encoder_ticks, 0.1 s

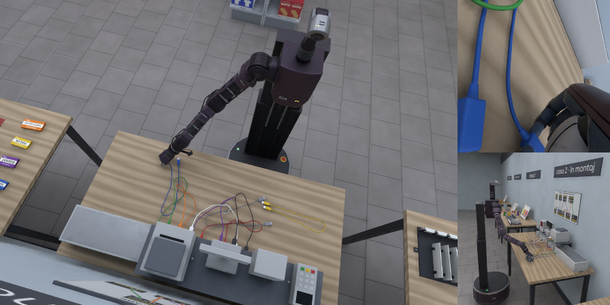R joints 3 32 12 54 1 -31 8, 374 -560 803, -16 -40 -90, 92 -39 1, 6, tips 15 24 91, 15 47 93, 6 38 53, -8 34 48, -18 34 44. Torso joints 831. Base. Camera 906 -161 2210, -43 -4 -90, -22 97 6
2085,2417,2184,2661,2056,1695,2135,6,15,24,91,15,47,93,6,38,53,-8,34,48,-18,34,44,831,0,0,2048

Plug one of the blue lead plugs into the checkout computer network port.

2065,2418,2160,2663,1992,1753,2112,0,15,29,89,17,39,88,6,37,53,-8,35,47,-18,35,43,831,0,0,2048
